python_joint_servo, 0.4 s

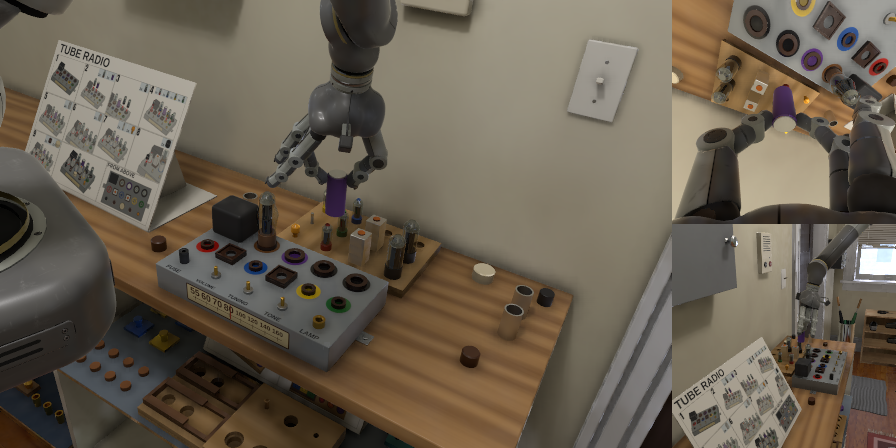R joints 19 39 36 111 -31 32 -117, 601 152 200, 15 22 -96, -73 68 4, 27, tips 0 -26 175, 30 103 173, 0 25 178, -30 99 175. Torso joints 885. Base. Camera 53 -463 610, 57 63 -52, 77 -63 7
arm.servo_j([0.330, 0.673, 0.630, 1.932, -0.537, 0.554, -2.035])
arm.gripper.move(0.027)
arm.move_thumb(0.000, -0.026, 0.175)
arm.move_index(0.030, 0.103, 0.173)
arm.move_middle(0.000, 0.025, 0.178)
arm.move_ring(-0.030, 0.099, 0.175)
torso.move(0.885)
base.move(0.000, 0.000, 0.000)

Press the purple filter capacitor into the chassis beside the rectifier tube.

arm.servo_j([0.284, 0.658, 0.595, 2.111, -0.555, 0.379, -1.951])
arm.gripper.move(0.012)
arm.move_thumb(0.000, -0.003, 0.166)
arm.move_index(0.030, 0.108, 0.170)
arm.move_middle(0.000, -0.011, 0.161)
